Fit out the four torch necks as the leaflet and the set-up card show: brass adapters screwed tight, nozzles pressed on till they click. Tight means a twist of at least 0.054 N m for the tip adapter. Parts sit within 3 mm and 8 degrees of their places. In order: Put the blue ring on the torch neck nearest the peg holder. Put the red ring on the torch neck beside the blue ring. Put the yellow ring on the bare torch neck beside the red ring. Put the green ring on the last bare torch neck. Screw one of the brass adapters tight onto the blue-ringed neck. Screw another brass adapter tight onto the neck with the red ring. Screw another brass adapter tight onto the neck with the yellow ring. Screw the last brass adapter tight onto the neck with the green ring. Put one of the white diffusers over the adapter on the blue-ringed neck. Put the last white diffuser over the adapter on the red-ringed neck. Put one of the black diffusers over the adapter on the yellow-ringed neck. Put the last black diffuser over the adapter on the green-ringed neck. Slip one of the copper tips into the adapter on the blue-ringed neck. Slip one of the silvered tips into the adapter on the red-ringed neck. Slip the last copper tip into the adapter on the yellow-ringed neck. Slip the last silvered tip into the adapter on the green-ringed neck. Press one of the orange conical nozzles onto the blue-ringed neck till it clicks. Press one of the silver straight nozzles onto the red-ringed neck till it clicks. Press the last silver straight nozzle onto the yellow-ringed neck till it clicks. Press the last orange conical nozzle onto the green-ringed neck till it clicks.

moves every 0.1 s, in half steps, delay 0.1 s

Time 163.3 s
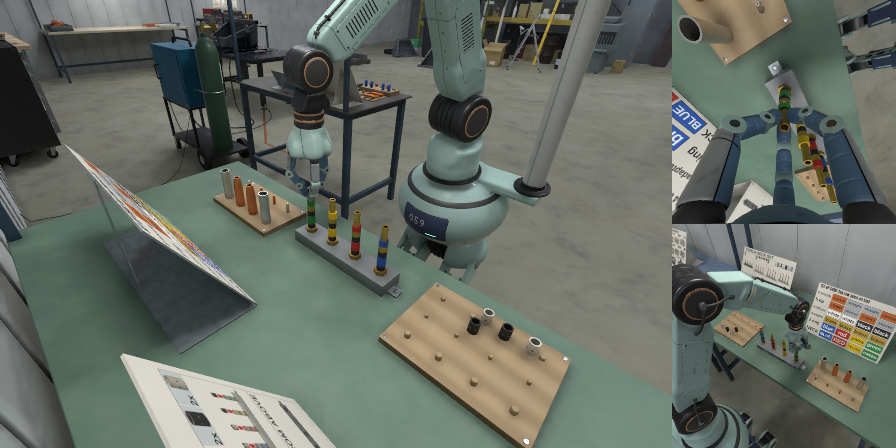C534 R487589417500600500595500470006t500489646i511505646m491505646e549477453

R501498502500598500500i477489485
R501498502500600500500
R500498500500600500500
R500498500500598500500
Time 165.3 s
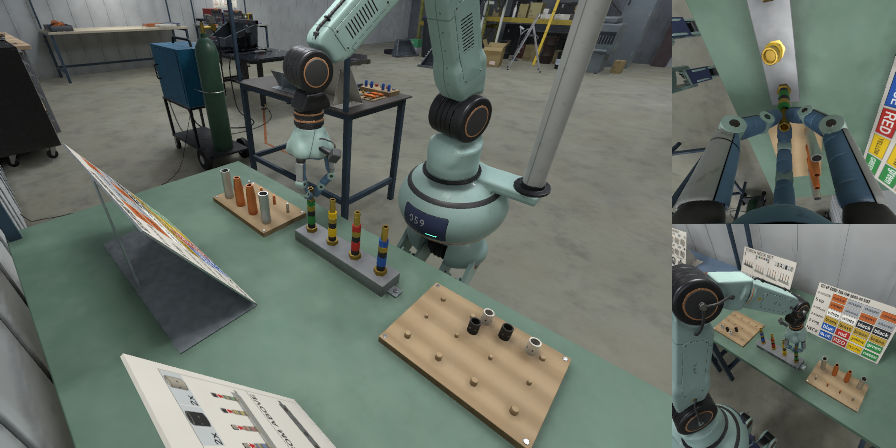C534 R487589418500600500400500493006t500489646i511504646m491506646e549477453

R499498498500540500500i475493485m519484485
R499498498498530501500
R499498498498520501500
R499498498500514500500
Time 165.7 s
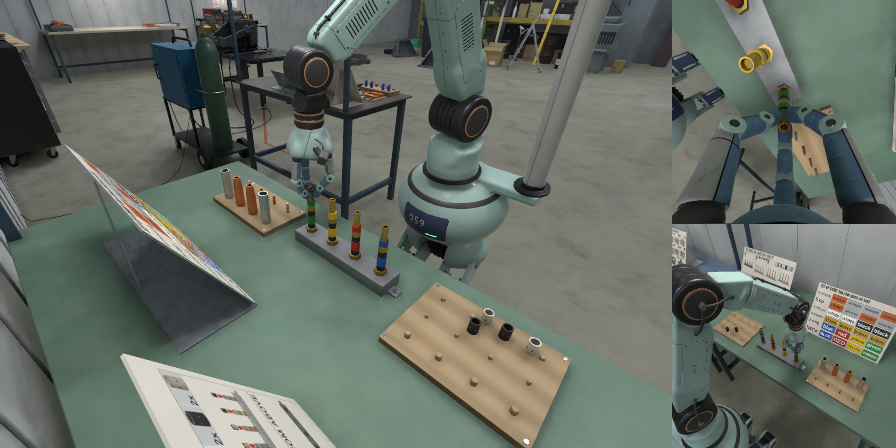C534 R487589418500600500402500519006t500489646i511504646m492507646e549477453

R499498498500512500500i474494485m518482485
R499498498500514500500
R500498500500514500500
R500498500500512500500i474496484m518481484
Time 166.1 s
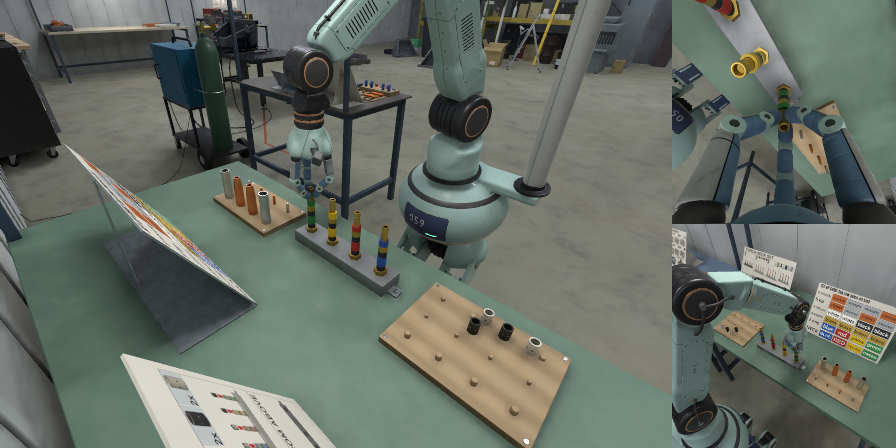C534 R487589418500600500404500529006t500489646i511503646m492507646e549477453

R500500500500498500500
hold
Rm517479484
hold
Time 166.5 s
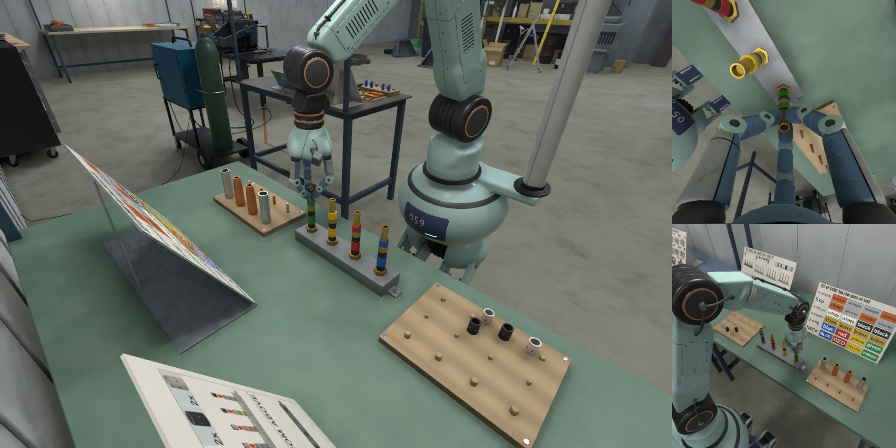C534 R487589418500600500404500529007t500489646i511503646m492507646e549477453

hold
Rt501514493i479495488m516484488
Rt500505497i491499496m506493496
Rt500499500i501500500m499500500
Rt500497500i502502500m497501500
Rt500495500i504503500m496502500
R500500500t500494500i504505500m493502500
Ri504505500
Ri502504500m496500500
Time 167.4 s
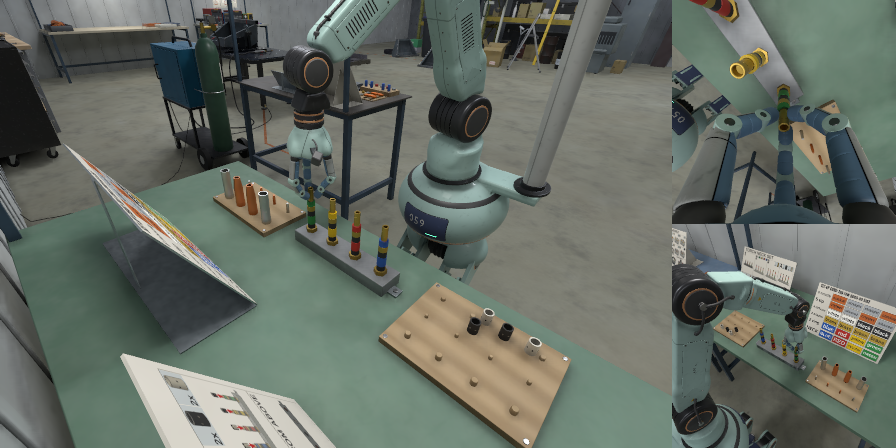C534 R487589418500600500404500530016t500484646i515506646m488509647e549477453

hold
hold
R500476500
R503452498t500499500m499501500
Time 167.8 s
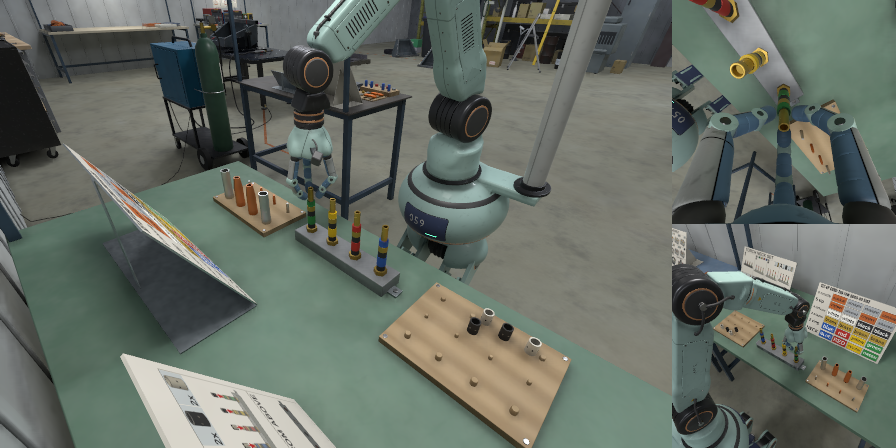C534 R487589418500600500405500530022t500481646i517509646m484509647e549477453

R516444489500498500500i501500500
R533446474500496500500
R558460454500492500500
R577478439500490500500
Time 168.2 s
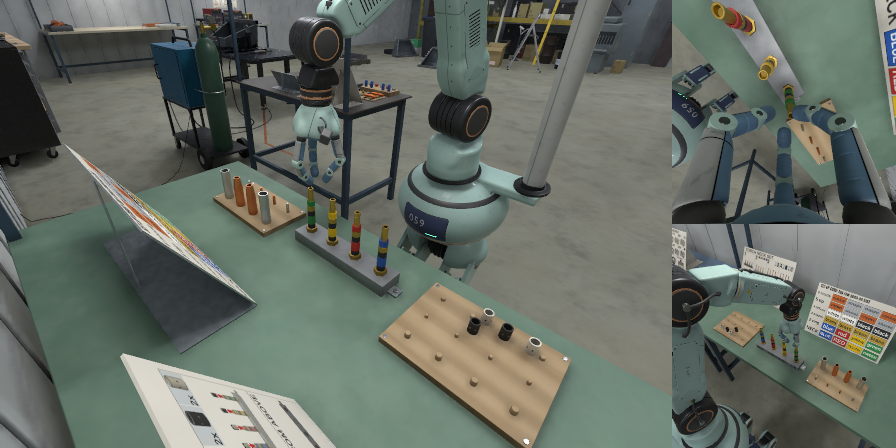C534 R492577413499600500404500528024t500480646i517510646m483510647e556474456

R585490433500490497500
R587496432499490498500
R590504430499490498500
R588508431499490498500
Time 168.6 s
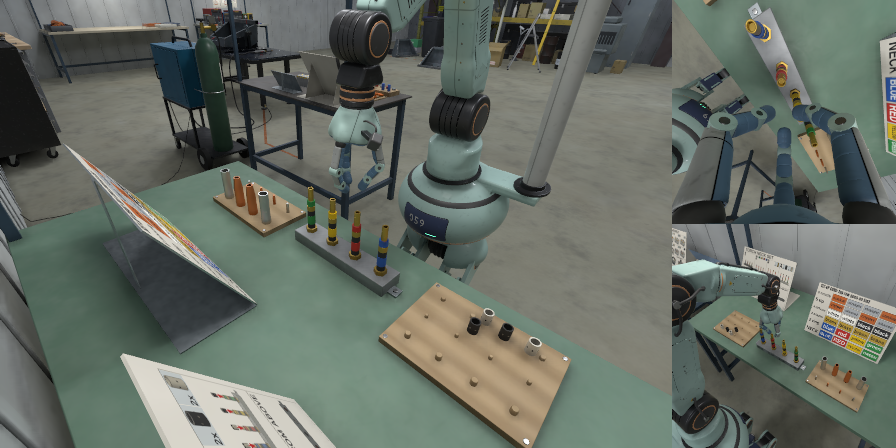C534 R511575399499600500402499520024t500480646i517510646m483510647e562472457

R587512432499490498500
R588516431499490498500
R588520431499490498500
R587522432498490497500
